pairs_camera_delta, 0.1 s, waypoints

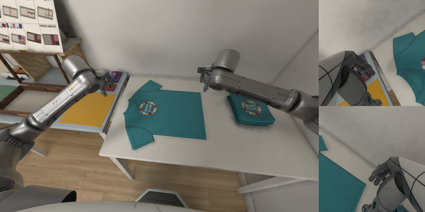R 241 -114 699, 0 64 77, 10 -76 64, 55, tips 13 16 134, 25 88 135, 6 87 135, -11 88 131. L -282 -90 708, 0 64 77, -10 76 -64, 58, tips 13 -14 134, 25 -88 136, 6 -89 135, -11 -87 131. Base. Head 6 50. Camera 657, 0 -63 -77

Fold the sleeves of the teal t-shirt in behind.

R: position x=+7 y=+6 z=+24 rotation rx=+0.3 ry=+0.0 rz=+0.1 grip=-5 thumb thumb_x=+0 thumb_y=+3 thumb_z=+0 index index_x=+0 index_y=-3 index_z=+0 middle middle_x=+0 middle_y=-3 middle_z=+0 ring ring_x=+0 ring_y=-3 ring_z=+0 | L: position x=+25 y=-5 z=+27 rotation rx=+0.4 ry=+0.0 rz=+0.0 grip=-7 thumb thumb_x=+0 thumb_y=-2 thumb_z=+0 index index_x=+0 index_y=+4 index_z=+0 middle middle_x=+0 middle_y=+4 middle_z=+0 ring ring_x=+0 ring_y=+2 ring_z=+0 | base forward=+0 left=+0 turn_left=+0.0
